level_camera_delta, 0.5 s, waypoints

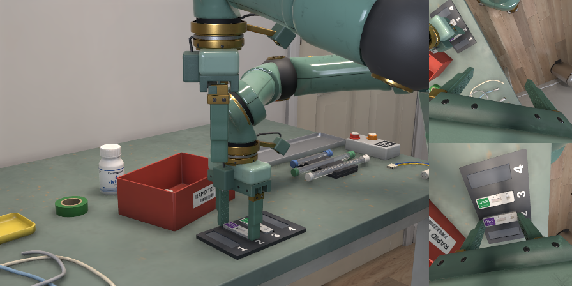R 41 426 955, 0 100 0, 65 0 -76, 69. L 5 212 749, 0 100 0, 0 0 -100, 110. Camera 449, 0 28 96, 100 0 0

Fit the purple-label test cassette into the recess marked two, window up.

R500503500500499500515 L500500500500500500500
